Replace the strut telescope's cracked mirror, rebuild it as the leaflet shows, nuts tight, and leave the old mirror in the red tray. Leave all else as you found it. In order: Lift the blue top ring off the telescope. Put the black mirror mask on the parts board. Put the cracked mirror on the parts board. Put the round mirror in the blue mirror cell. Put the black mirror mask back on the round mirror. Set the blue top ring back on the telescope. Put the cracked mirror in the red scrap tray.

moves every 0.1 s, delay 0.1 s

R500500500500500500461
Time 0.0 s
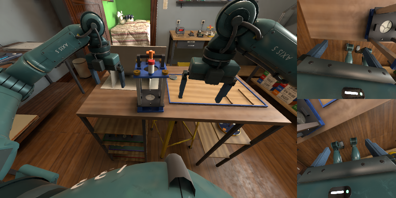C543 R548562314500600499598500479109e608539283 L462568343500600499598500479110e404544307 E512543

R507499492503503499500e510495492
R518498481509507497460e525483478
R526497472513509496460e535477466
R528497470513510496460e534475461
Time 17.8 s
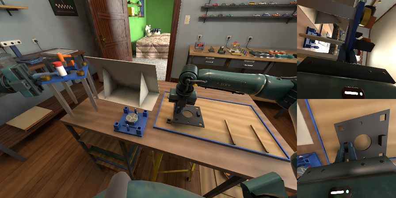C538 R547600346503599515598500478011e611543302 L416547342593499537499400499008e382567251 E487538

R506516504
R502512501
R500508499
R500505499500500500526
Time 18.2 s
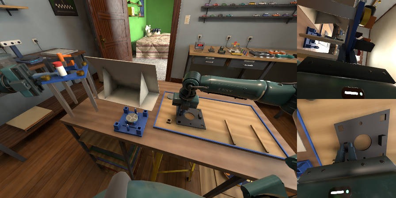C538 R548605347503599516598501478011e612545302 L416547342593499537499400499008e382567251 E487538

hold
R500501500
hold
hold
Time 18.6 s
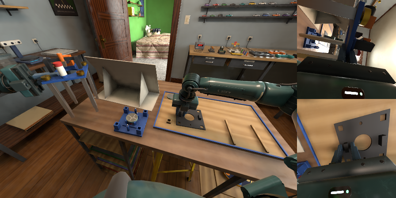C538 R548606347503599515598500478034e612545302 L416547342593499537499400499008e382567251 E487538

hold
hold
hold
R500482499
R497466499500500500512
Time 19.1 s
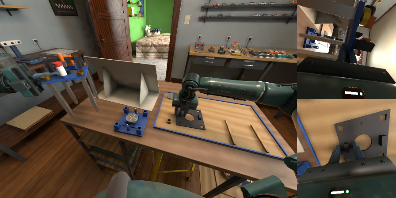C538 R548604346503599515598501478037e612544301 L416547342593499537499400499008e382567251 E487538

R482466496
R464477491500500500516
R452486489e467490525
R450491489500500499510e462492526 Le498496498
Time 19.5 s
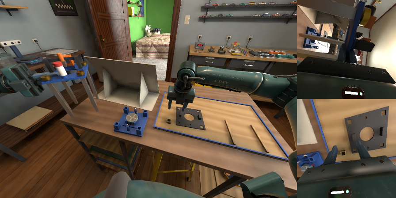C538 R533592343503599516598500478063e604540308 L416546342593499537499400499008e382567251 E487538

R449493489e458495525
R449494489500500500507e456495522
R448493489
R448492489500501501500
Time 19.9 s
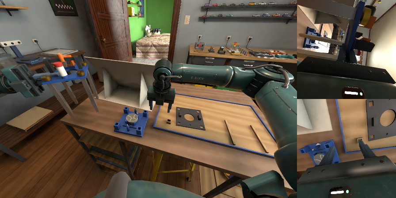C538 R513590339504599516598500478074e585538318 L416547342593499537499400499008e381566251 E487538

R449493489
R449493489
R449493489500500500500
R453494489
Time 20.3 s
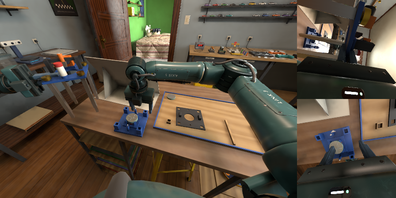C538 R489587334504599515597500477074e564536322 L416547342593499537499400499008e381566251 E487538

R470496493
hold
hold
hold
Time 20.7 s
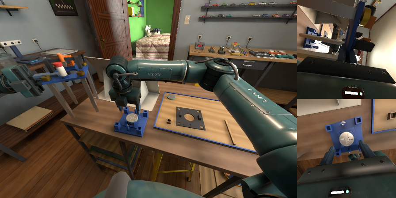C538 R484586333504599515597500477074e556536322 L416547342593499537499400499008e381566251 E487538

hold
R501522504
R502542507
R502542507499500500500
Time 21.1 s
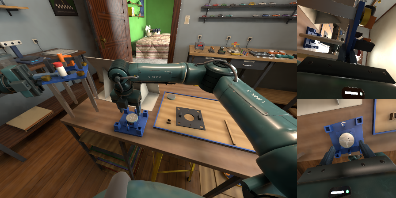C538 R484597335504599515597500477074e557540322 L416547342593499537499400499008e381566251 E487538

R501525504
R501511501
hold
hold
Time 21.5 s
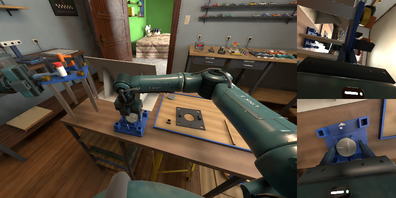C538 R484602335503599514597500477074e557544322 L416547342593499537499400499008e381566251 E487538

R500499500500500500460
R500499500500500500460
R500500500500500500460
R500500499500500500460
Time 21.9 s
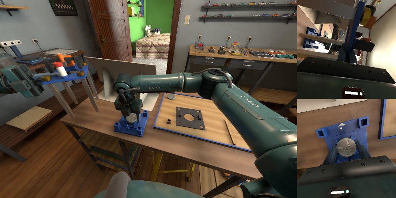C538 R484602335503599514597500477057e557544322 L416547342593499537499400499008e381566251 E487538

R500500499500500500490
R500500500500500500490
R500500500500500500490
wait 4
R500491500
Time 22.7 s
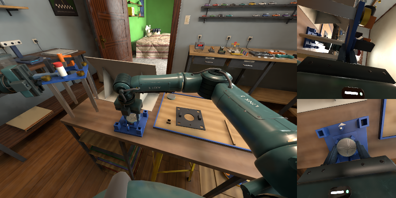C538 R484602335504599514597500477057e557544322 L416547342593499537499400499008e381566251 E487538

R500482499
R500477499
R500479500
R501487500
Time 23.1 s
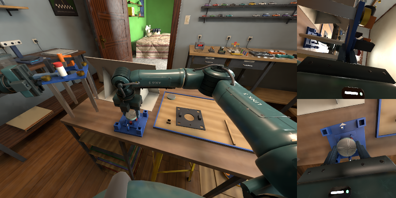C538 R484594335504599514597500477057e557540322 L416547342593499537499400499008e381566251 E487538

hold
hold
R500499500
hold
hold
hold
R500499499
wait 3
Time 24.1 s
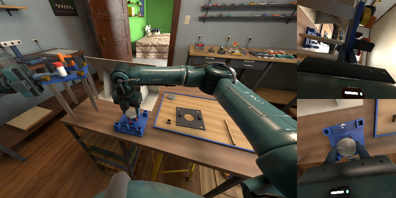C538 R484593335504599514597500477057e557539322 L416547342593499537499400499008e381566251 E487538

R521493503
R542486506
R553487507
R554493507500499500500
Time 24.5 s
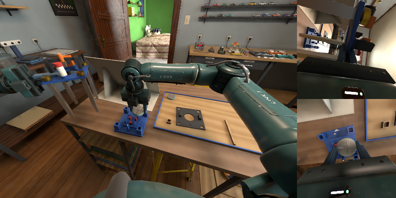C538 R501589338503599515597500477057e571538321 L416547342593499537499400499008e381566251 E487538

R554498508
R554500510
R552503513
R552504517
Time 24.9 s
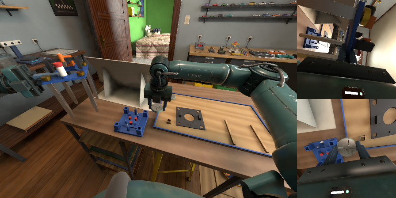C538 R524589343503599515598500478057e592539315 L416547342593499537499400499008e381566251 E487538

R550506520
R548507522e532501480
R546508526501500500500
R545507529
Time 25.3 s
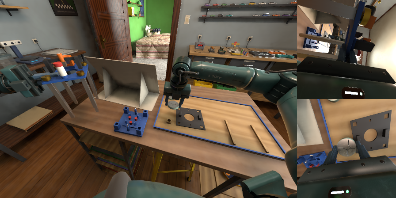C538 R544592353503599515598501478057e606540307 L416547342593499537499400499008e381566251 E487538

R544508531
R543509532
R541511533
R539512534
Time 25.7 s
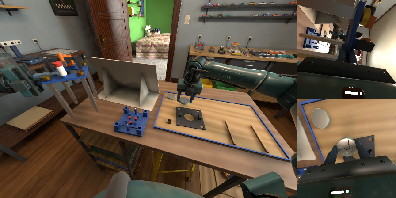C538 R560596365503599515598501478057e611542303 L416547342593499537499400499008e381566251 E487538

R534512530
R529513526
R519515518
R511517511
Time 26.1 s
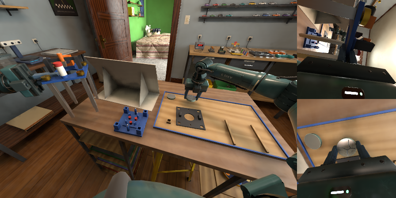C538 R573603376503599515598500478057e610545304 L416547342593499537499400499008e381566251 E487538

R505515505
R502512501
R500508500
R499505500501500500514
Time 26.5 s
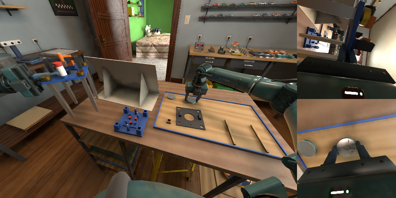C538 R573608378503599515598500478057e609546304 L416547342593499537499400499008e381566251 E487538

R500502500501500500510
R500501499500500500500
hold
hold
